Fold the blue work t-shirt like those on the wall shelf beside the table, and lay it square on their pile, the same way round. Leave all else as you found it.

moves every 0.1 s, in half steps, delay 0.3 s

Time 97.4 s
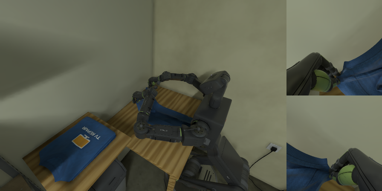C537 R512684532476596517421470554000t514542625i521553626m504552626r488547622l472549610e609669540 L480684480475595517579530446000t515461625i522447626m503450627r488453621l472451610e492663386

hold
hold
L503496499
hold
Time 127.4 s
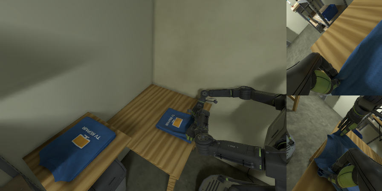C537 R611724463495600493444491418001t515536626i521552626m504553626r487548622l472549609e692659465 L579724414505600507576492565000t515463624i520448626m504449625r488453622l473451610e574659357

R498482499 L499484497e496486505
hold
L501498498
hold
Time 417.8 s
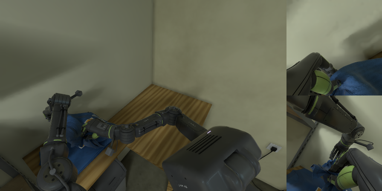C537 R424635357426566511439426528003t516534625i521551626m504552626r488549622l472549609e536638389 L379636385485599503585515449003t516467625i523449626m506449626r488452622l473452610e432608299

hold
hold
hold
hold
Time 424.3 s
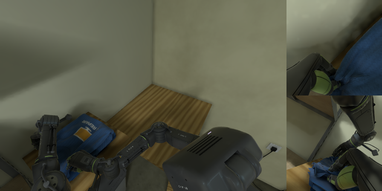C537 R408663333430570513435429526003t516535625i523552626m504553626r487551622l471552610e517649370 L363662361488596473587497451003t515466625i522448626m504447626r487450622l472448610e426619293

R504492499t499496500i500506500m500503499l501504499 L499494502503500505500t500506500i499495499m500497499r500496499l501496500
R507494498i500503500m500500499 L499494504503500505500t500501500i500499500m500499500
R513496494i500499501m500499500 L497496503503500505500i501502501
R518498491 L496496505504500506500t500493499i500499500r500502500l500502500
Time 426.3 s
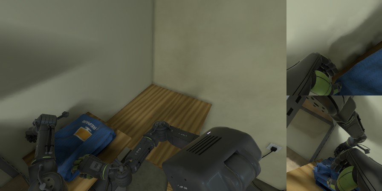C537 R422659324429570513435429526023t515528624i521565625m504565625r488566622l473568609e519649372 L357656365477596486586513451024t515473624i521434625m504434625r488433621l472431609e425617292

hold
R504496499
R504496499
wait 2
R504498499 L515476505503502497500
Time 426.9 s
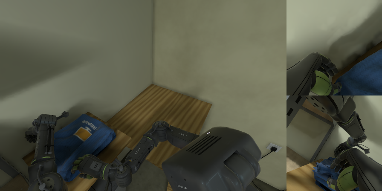C537 R422659324430570513435429526023t515528624i521565625m504565625r488566622l473568609e519649372 L357656365477596486586513451024t515473624i521434625m504434625r488433621l472431609e425617292

R507496498 L524454510509502492500
R511494499 L531442514511504491500
R511494499 L535444515509504490500
R509494499 L538444521511504493500
R509494499 L540444526513506494500
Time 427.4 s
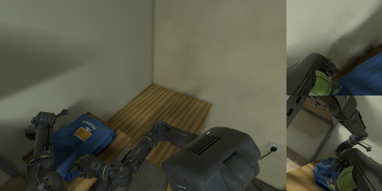C537 R422658324430570513434429526023t515528624i521565625m504565625r488566622l473568609e519649372 L359651367480597489586512451024t515473624i521434625m504434625r488433621l472431609e425615291

R509494499 L544444533513508494500e518474516
R511492499 L550448541512508495500e524474524
R511492499501500498500 L554448547513508498500
R510490501499502496500 L555450549514510496500
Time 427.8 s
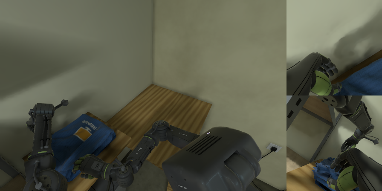C537 R424658324430570513435429526023t515528624i521565625m504565625r488566622l473568609e520649373 L365641371485599497586512450024t515473624i521434625m504434625r488433621l472431609e426610292

R510488501499502496500e497482503 L553452544514510496500
R511488499502500494500e497480503 L553456538514510496500
R508488501502500494500 L555458526509510497500
R508486502500500494500 L556460516504512495500
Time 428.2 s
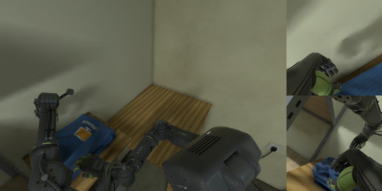C537 R425656324431571513433430527023t515528624i521565625m504565625r488566622l473568609e520648373 L377628382489599509582514445024t515473624i521434625m504434625r488433621l472431609e431605296

R507484504497502491500e497476503 L561462505500512494500
R504482506496504486500e494462504 L568466497498510493500
R504478506494504486500e494456504 L573468490497510495500
R504478506494502486500e495456503 L573472484497510495500
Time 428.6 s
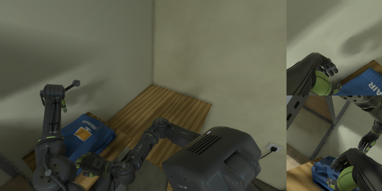C537 R427654324434574513430433526023t515528624i521565625m504565625r488566622l473568609e519645374 L388620389494598516578515439024t515473624i521434625m504434625r488433621l472431609e434602298

R504478506496502486500e496460501 L573474477498510493500
R506478506496502486500e496462499 L571476475498508493500
R507480504497502489500e499462502 L569478474497508495500
R507482504497502491500e501466503 L561484474497508495500
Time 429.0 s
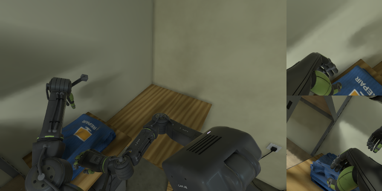C537 R427651325443581512425442531023t515528624i521565625m504565625r488566622l473568609e518636375 L403613388499599515574511433024t515473624i521434625m504434625r488433621l472431609e433598294

R505488504 L539492483
L514494494
R502498501
hold
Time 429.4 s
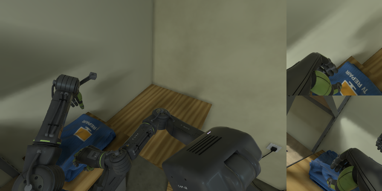C537 R428647326450586510420450533023t515528624i521565625m504565625r488566622l473568609e517628375 L417609382504599514570507429024t515473624i521434625m504434625r488433621l472431609e430596289

hold
hold
hold
R505500497
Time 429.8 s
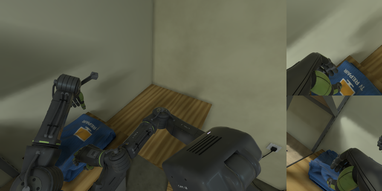C537 R428646327451587510420451534023t515528624i521565625m504565625r488566622l473568609e517627375 L418609382505599513569506428024t515473624i521434625m504434625r488433621l472431609e430596288

hold
hold
hold
R519492512501498496500 L476506503497494501500t500495500i500505500m500505500r500505500l500506500
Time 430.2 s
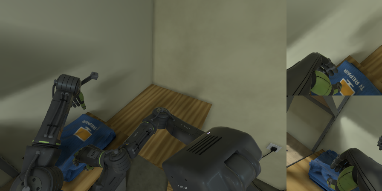C537 R429647327451586510420451534023t515528624i521565625m504565625r488566622l473568609e517627375 L418608382505599513569506428024t515473624i521434625m504434625r488433621l472431609e430596288

R536488526500498494500 L448512506496488501500
R545484536500498494500 L439516508496486501500i500505500m500506500r500505500l500506500
R549484537501496492500e543484537 L439516508496484501500t500496500i500505500m500506500r500505500l500506500
R551482537501496492500 L439516508496484501500t500496500i500505500m500505500r500505500e523502533
R551480537501496492500 L440516504496484501500t500496500e528498538
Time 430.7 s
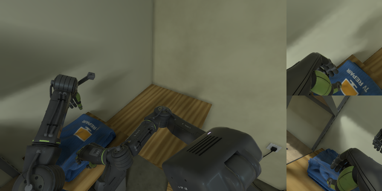C537 R432646329453588510418452533023t515528624i521565625m504565625r488566622l473568609e520626378 L412610382504599512573505431017t515470624i521437626m504437626r488437622l472435610e431596290

R552476540501496490500 L448518492493486502500t500499500i500501500
R554478543501494490500 L457530478491488503500t500494498i500504499m500502499
R553474544499494489500 L456536467490488505500t500498500i500501500m500501500
R552474546499494489500 L451540463488488505500t500495499i500503499m500502499
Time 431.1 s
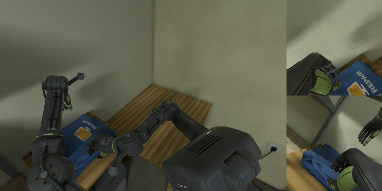C537 R443642337458590509415457530023t515528624i521565625m504565625r488566622l473568609e530623386 L398614384503600509580503440007t515465624i521443626m504443626r488442622l472441610e435596296

R550472548501494490500 L450546461487486506500t501492497i500505498m500502499
R550472548499494489500 L450550459487486506500t500501501i500499500m500499500
R550470548499494489500 L455552458486486506500
R548468547499494491500 L459552457484486505500
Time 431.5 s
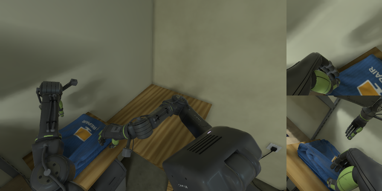C537 R454637347465593507411464527023t515528624i521565625m504565625r488566622l473568609e543620393 L387622378500600501585500448002t515462624i521445625m504444625r488443621l472441609e434600297

R544468546499494491500e553486511 L463552459486486504500
R543468543499494491500 L466550462486488504500
R540468540501494492500 L472548464486490504500
R536472539501496492500 L477544467489490503500
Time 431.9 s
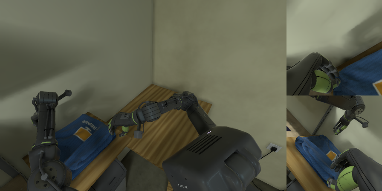C537 R465631358471596505407471523023t515528624i521565625m504565625r488566622l473568609e556618397 L376634369497599489590498457003t515462624i521444625m504444625r488443621l472441609e430605295

R533472536501496492500 L484540472491492501500
R528474530500496494500 L487532477493494502500
R518484516499498496500 L494516486
R507494504
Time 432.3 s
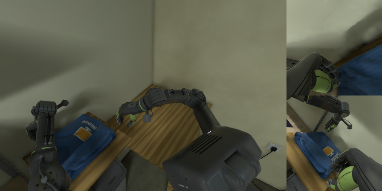C537 R474625367477597503404477519023t515528624i521565625m504565625r488566622l473568609e566616398 L369645361496598480594497465004t515463625i521444625m504444625r488443621l472441609e428610294

L503496497499500502500
hold
L503498499500500500500
hold
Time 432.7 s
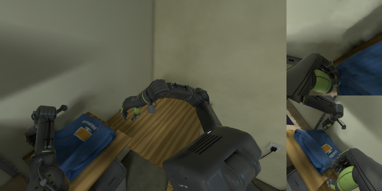C537 R478622371481598502403481517023t515528624i521565625m504565625r488566622l473568609e570615399 L367649358496597476595496468004t515463625i521444625m504444625r488443621l472441609e427612293

R501498498
R498500499
hold
R501498498
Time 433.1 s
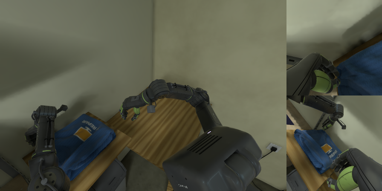C537 R478622372481598502403481517023t515528624i521565625m504565625r488566622l473568609e569615399 L366649358495597476595497468004t515463625i521444625m504444625r488443621l472441609e427612294

hold
hold
L501508496
L499520496
L497528495e501508504
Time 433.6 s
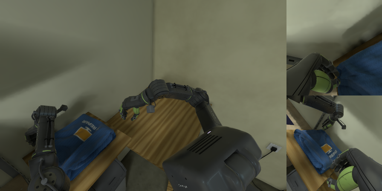C537 R477622372481598502403481517023t515528624i521565625m504565625r488566622l473568609e569615399 L366649358495597476595497468004t515463625i521444625m504444625r488443621l472441609e427612294

L495528496e501508509
L494524498
L496522499
L496520501501500503500
